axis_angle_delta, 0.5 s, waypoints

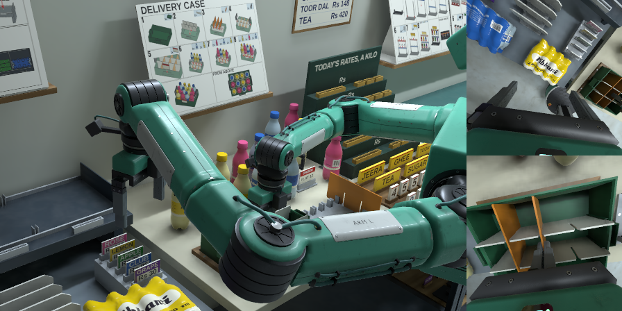R 509 8 74, 0 0 -100, -34 -94 0, 2. L 600 421 309, 0 0 -100, 0 -100 0, 110. Base. Camera 30 1241 901, 39 -81 -43, -89 -46 7

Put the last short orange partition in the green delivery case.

right position: -0.1 0.0 0.2; rotation: -0.72 0.70 0.03 0.1; gripper: 2.0
left position: 0.0 0.0 0.0
base: 0.0 0.0 0.0
